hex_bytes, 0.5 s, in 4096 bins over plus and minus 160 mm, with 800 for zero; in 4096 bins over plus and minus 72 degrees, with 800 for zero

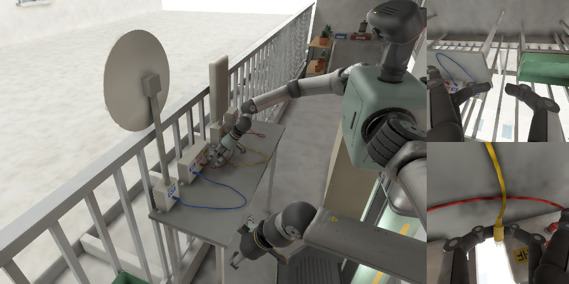R 7 836 1136, -52 85 5, -40 -20 -90, 0, tips 0 -9 128, 23 103 128, 0 4 129, -23 103 129. L 55 697 483, -35 86 38, -55 14 -82, 22, tips 0 21 129, 23 -101 131, 0 -19 131, -23 -103 129. Base. Camera 866, -2 55 84, 100 3 0

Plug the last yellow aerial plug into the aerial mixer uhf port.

8907388508A57F67C4FFF800800800800800800800800800800800800800800800800800800D29800800800800800800800800800800800800800800800
